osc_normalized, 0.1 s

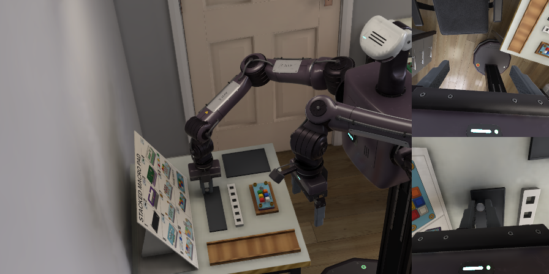R 515 -364 25, 0 0 -100, -98 22 0, 16. L 403 192 442, 0 0 -100, 0 -100 0, 110. Base. Camera 877 1077 1532, -20 -74 -65, -94 33 -9

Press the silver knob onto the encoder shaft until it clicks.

[-0.024, 0.012, 0.085, 0.000, 0.000, 0.000, 1.00, 0.000, 0.000, 0.000, 0.000, 0.000, 0.000, -1.00, 0.000, 0.000, 0.000]
